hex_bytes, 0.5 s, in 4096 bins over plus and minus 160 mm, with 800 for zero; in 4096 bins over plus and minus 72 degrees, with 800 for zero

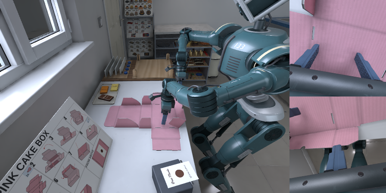R 196 554 911, -5 95 -32, 4 32 95, 0. L 79 613 736, -13 99 2, 6 -1 100, 85. Base. Camera 641, -2 54 84, 100 4 0

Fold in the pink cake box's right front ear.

7568F999A8207F8805FF87DB7F790E80080080039B800800800
